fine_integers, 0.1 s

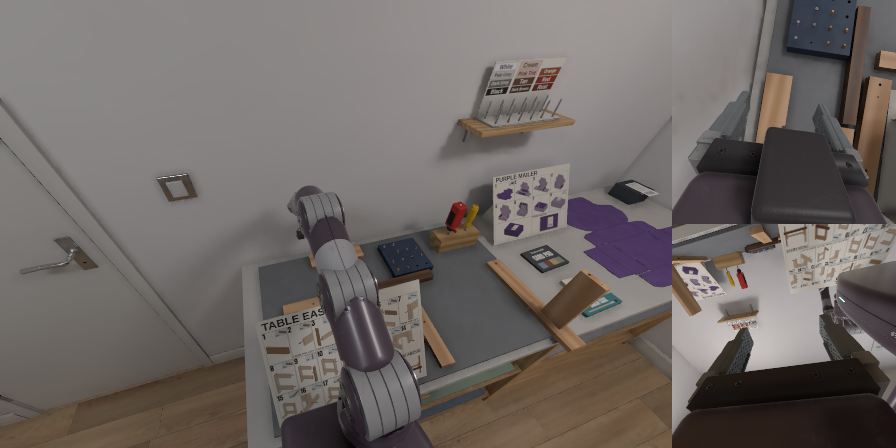R 293 -100 197, 2 100 1, -100 2 1, 94. L 156 744 178, 61 10 -78, 3 -99 -11, 91. Base. Head 75 42. Camera -38 83 835, 19 72 -67, 97 -26 0
29324,-10013,19745,-11823,12189,12135,9373,15645,74444,17804,-28675,89,-9813,9149,0,0,0,13075,7263

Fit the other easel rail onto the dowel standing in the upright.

29328,-10042,19730,-11806,12171,12145,9373,15131,75838,13593,-28641,8,-9718,9149,-7,13,1,13073,7264
